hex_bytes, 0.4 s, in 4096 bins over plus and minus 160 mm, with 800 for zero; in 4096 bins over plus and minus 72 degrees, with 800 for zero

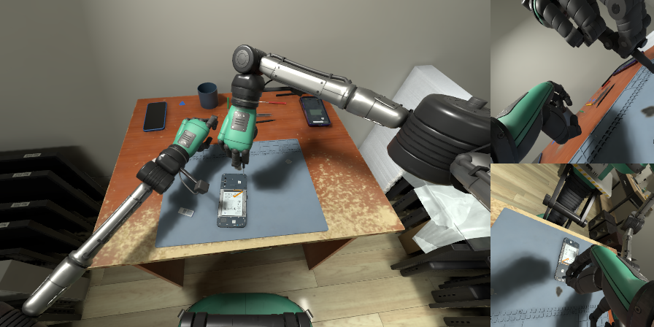R -1 407 325, 0 99 12, -28 12 -95, 0, tips 13 38 124, 21 51 124, 5 52 121, -9 33 67, -19 34 62. L -97 434 442, 26 63 73, -38 76 -52, 10, tips 17 -29 107, 18 -65 108, 6 -43 74, -10 -40 66, -21 -40 60. Base. Head 0 44. Camera 1258, 0 80 60, 100 0 0

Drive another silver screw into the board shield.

800800800800800800FEC800800800800800800800800800800800800800800800800800800800800800E47800800800800800800800800800800800800800800800800800800800800
